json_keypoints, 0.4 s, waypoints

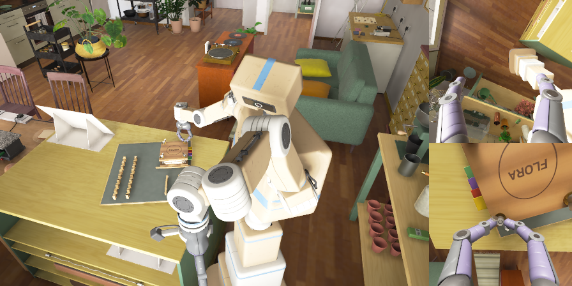R 247 -688 95, 1 0 -100, 87 -50 0, 12, tips 0 -15 145, 0 14 145. L 339 423 615, 0 0 -100, 0 -100 0, 126, tips 0 75 146, 0 -74 147. Base. Camera 371 775 1241, -16 -76 -63, -97 22 -1
{"right": {"points": [246.7, -688.6, 215.2, 233.7, -680.4, 95.1, 261.2, -696.4, 95.3], "thumb": [0.0, -14.6, 144.7], "index": [0.0, 13.8, 145.4]}, "left": {"points": [339.7, 423.3, 735.2, 339.5, 350.2, 615.2, 339.4, 496.3, 615.2], "thumb": [0.0, 74.5, 146.0], "index": [0.0, -74.1, 146.5]}, "base": [0.0, 0.0, 0.000]}

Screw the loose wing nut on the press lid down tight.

{"right": {"points": [246.3, -687.9, 215.4, 245.9, -673.4, 95.4, 247.8, -703.1, 95.5], "thumb": [0.0, -13.7, 144.8], "index": [0.0, 13.0, 145.5]}, "left": {"points": [339.4, 423.4, 735.2, 339.2, 350.4, 615.2, 339.1, 496.5, 615.1]}, "base": [0.1, 0.1, -0.001]}
